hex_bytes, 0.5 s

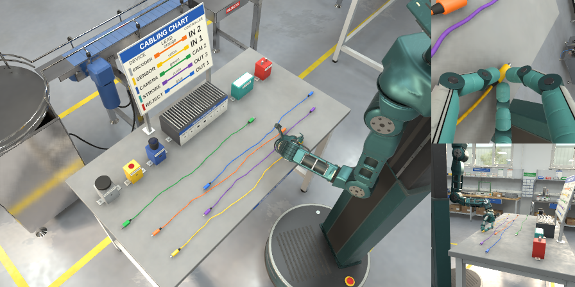R 357 1289 910, 58 60 55, 81 -40 -43, 11, tips 0 -14 151, 11 6 152, -13 7 152. Base. Camera 1311, 0 82 58, 100 0 0

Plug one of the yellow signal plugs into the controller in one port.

823814654800800800B678007368108A185B7FE768860806800800800
